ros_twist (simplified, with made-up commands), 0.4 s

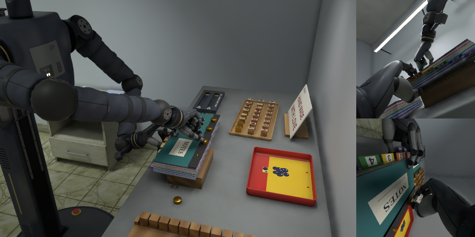R 612 88 893, 68 22 -70, -31 95 0, 0, tips 15 38 122, 16 60 123, 7 45 63, -10 43 56, -22 42 51. L 501 117 849, 98 3 -19, -19 -1 -98, 34, tips 15 -23 124, 23 -72 125, 6 -72 124, -11 -43 56, -22 -42 51. Base. Camera 854 -807 1433, -30 84 -45, 94 33 -2

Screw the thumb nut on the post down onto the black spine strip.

right_twist: {linear: {x: -0.004, y: 0.003, z: 0.020}, angular: {x: 0.01, y: 0.00, z: 0.00}}
right_gripper: {position: 0.000}
right_thumb: {thumb_x: -0.003, thumb_y: -0.018, thumb_z: 0.013}
right_index: {index_x: -0.002, index_y: 0.015, index_z: 0.011}
right_middle: {middle_x: 0.000, middle_y: 0.000, middle_z: 0.000}
right_ring: {ring_x: 0.000, ring_y: 0.000, ring_z: 0.000}
right_little: {little_x: 0.000, little_y: 0.000, little_z: 0.000}
left_twist: {linear: {x: 0.000, y: 0.000, z: 0.000}, angular: {x: 0.00, y: 0.00, z: 0.00}}
left_gripper: {position: 0.020}
left_thumb: {thumb_x: 0.000, thumb_y: 0.000, thumb_z: 0.000}
left_index: {index_x: 0.000, index_y: 0.000, index_z: 0.000}
left_middle: {middle_x: 0.000, middle_y: 0.000, middle_z: 0.000}
left_ring: {ring_x: 0.000, ring_y: 0.000, ring_z: 0.000}
left_little: {little_x: 0.000, little_y: 0.000, little_z: 0.000}
cmd_vel: {linear: {x: 0.000, y: 0.000}, angular: {z: 0.000}}
